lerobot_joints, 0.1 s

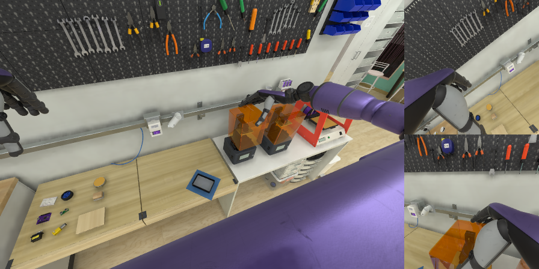R joints 45 73 -56 77 128 -39 -15, 803 -643 1162, 8 60 -80, 99 0 10, 168, tips 33 -22 214, 39 176 220, 7 186 218, -22 186 212, -51 187 176. L joints 86 57 -59 127 69 -98 62, 656 341 1466, 0 0 -100, -100 0 0, 168, tips 26 19 216, 37 -182 218, 7 -183 219, -22 -184 213, -49 -181 180. Torso joints 746. Camera 111 -29 1788, 67 -26 -69, -36 -93 0
{"right_j1.pos": 45.4, "right_j2.pos": 72.6, "right_j3.pos": -55.7, "right_j4.pos": 77.2, "right_j5.pos": 127.5, "right_j6.pos": -38.6, "right_j7.pos": -15.2, "right_grip.pos": 100, "right_thumb_x.pos": 32.8, "right_thumb_y.pos": -21.9, "right_thumb_z.pos": 213.7, "right_index_x.pos": 39.5, "right_index_y.pos": 176.3, "right_index_z.pos": 220.2, "right_middle_x.pos": 7.1, "right_middle_y.pos": 186.2, "right_middle_z.pos": 218.2, "right_ring_x.pos": -22.1, "right_ring_y.pos": 186.3, "right_ring_z.pos": 211.9, "right_little_x.pos": -51.4, "right_little_y.pos": 187.2, "right_little_z.pos": 176.1, "left_j1.pos": 86.2, "left_j2.pos": 57.1, "left_j3.pos": -59.5, "left_j4.pos": 126.6, "left_j5.pos": 69.3, "left_j6.pos": -97.7, "left_j7.pos": 62.1, "left_grip.pos": 100, "left_thumb_x.pos": 26.4, "left_thumb_y.pos": 18.5, "left_thumb_z.pos": 216.2, "left_index_x.pos": 36.8, "left_index_y.pos": -182.5, "left_index_z.pos": 218.3, "left_middle_x.pos": 7.0, "left_middle_y.pos": -183.0, "left_middle_z.pos": 219.2, "left_ring_x.pos": -21.9, "left_ring_y.pos": -183.9, "left_ring_z.pos": 212.8, "left_little_x.pos": -49.0, "left_little_y.pos": -180.8, "left_little_z.pos": 180.0, "t1.pos": 745.8}

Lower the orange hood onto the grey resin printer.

{"right_j1.pos": 45.2, "right_j2.pos": 71.5, "right_j3.pos": -57.5, "right_j4.pos": 77.1, "right_j5.pos": 125.1, "right_j6.pos": -37.7, "right_j7.pos": -12.5, "right_grip.pos": 96, "right_thumb_x.pos": 26.6, "right_thumb_y.pos": -1.4, "right_thumb_z.pos": 217.4, "right_index_x.pos": 36.1, "right_index_y.pos": 169.6, "right_index_z.pos": 221.8, "right_middle_x.pos": 7.5, "right_middle_y.pos": 176.4, "right_middle_z.pos": 219.2, "right_ring_x.pos": -21.4, "right_ring_y.pos": 181.0, "right_ring_z.pos": 213.5, "right_little_x.pos": -49.4, "right_little_y.pos": 180.3, "right_little_z.pos": 180.7, "left_j1.pos": 86.3, "left_j2.pos": 56.7, "left_j3.pos": -59.6, "left_j4.pos": 126.0, "left_j5.pos": 69.3, "left_j6.pos": -97.8, "left_j7.pos": 61.8, "left_grip.pos": 100, "left_thumb_x.pos": 26.5, "left_thumb_y.pos": 18.5, "left_thumb_z.pos": 216.2, "left_index_x.pos": 36.8, "left_index_y.pos": -182.5, "left_index_z.pos": 218.3, "left_middle_x.pos": 7.0, "left_middle_y.pos": -183.0, "left_middle_z.pos": 219.2, "left_ring_x.pos": -21.9, "left_ring_y.pos": -183.9, "left_ring_z.pos": 212.8, "left_little_x.pos": -49.0, "left_little_y.pos": -180.8, "left_little_z.pos": 180.0, "t1.pos": 744.8}
